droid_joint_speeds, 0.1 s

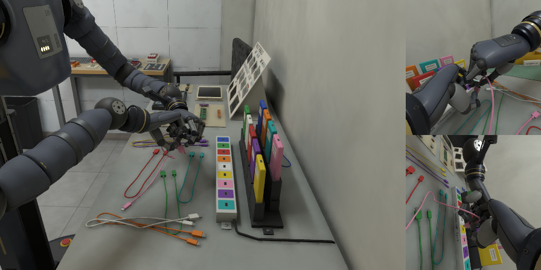R joints 23 42 -60 127 4 -46 12, 450 -41 874, 55 7 -83, 41 85 34, 0, tips 17 38 106, 20 53 109, 6 45 62, -10 43 55, -22 42 50. L joints 23 33 -52 104 75 -24 -6, 459 -38 860, -3 -69 -72, -71 52 -47, 9, tips 17 -29 107, 18 -63 108, 7 -45 63, -10 -43 55, -22 -42 51. Torso joints 705. Base. Camera 536 -781 1265, -3 90 -44, 100 4 1

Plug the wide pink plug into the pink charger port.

[0.16, 0.04, 0.02, -0.16, 0.21, 0.14, -0.05, 1.00, 0.000, 0.000, 0.000, 0.000, 0.000, 0.000, 0.000, 0.000, 0.000, 0.000, 0.000, 0.000, 0.000, 0.000, 0.000, 0.08, 0.25, 0.11, 0.12, 0.37, -0.09, -0.14, 0.72, -0.010, 0.070, 0.030, -0.007, -0.081, 0.036, 0.000, 0.005, 0.026, 0.000, 0.012, 0.021, 0.000, 0.005, 0.011, 0.000, 0.000, 0.000, 0.00]
